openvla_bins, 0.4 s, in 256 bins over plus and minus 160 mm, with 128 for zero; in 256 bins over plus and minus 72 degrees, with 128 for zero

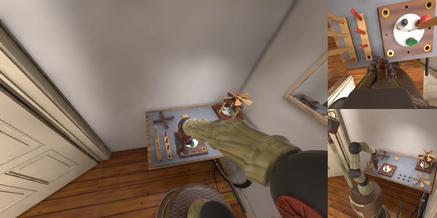R 106 271 721, -2 69 73, 100 -2 4, 12. Base. Camera 825, 0 -69 -72

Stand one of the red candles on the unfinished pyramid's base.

203 119 126 128 140 140 1 128 128 128
